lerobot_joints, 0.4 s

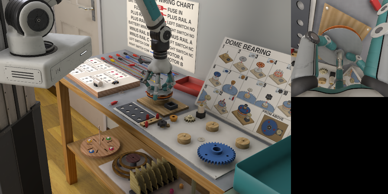R joints -56 52 98 0 30 34, 366 449 57, 0 0 -100, 93 37 0, 33, tips 0 -25 132, 110 -36 132, 14 20 132, -14 19 132, -110 -36 131. Torso joints 815. Base. Camera 686 -938 682, -24 87 -42, 96 27 0
{"j1.pos": -55.7, "j2.pos": 51.9, "j3.pos": 97.6, "j4.pos": -0.1, "j5.pos": 30.2, "j6.pos": 33.8, "grip.pos": 21, "thumb_x.pos": 0.0, "thumb_y.pos": -24.9, "thumb_z.pos": 132.0, "index_x.pos": 110.3, "index_y.pos": -35.7, "index_z.pos": 131.7, "middle_x.pos": 14.2, "middle_y.pos": 19.7, "middle_z.pos": 132.1, "ring_x.pos": -13.9, "ring_y.pos": 19.3, "ring_z.pos": 132.1, "little_x.pos": -110.5, "little_y.pos": -35.7, "little_z.pos": 131.4, "t1.pos": 814.9, "forward.pos": 0.0, "left.pos": 0.0, "turn_left.pos": 0.0}

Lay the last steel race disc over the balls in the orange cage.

{"j1.pos": -55.6, "j2.pos": 50.6, "j3.pos": 98.3, "j4.pos": -0.1, "j5.pos": 30.8, "j6.pos": 33.7, "grip.pos": 21, "thumb_x.pos": 0.0, "thumb_y.pos": -23.9, "thumb_z.pos": 133.0, "index_x.pos": 113.1, "index_y.pos": -36.9, "index_z.pos": 128.9, "middle_x.pos": 14.2, "middle_y.pos": 19.7, "middle_z.pos": 133.1, "ring_x.pos": -14.8, "ring_y.pos": 20.1, "ring_z.pos": 132.3, "little_x.pos": -112.9, "little_y.pos": -36.1, "little_z.pos": 129.5, "t1.pos": 814.9, "forward.pos": 0.0, "left.pos": 0.0, "turn_left.pos": 0.0}
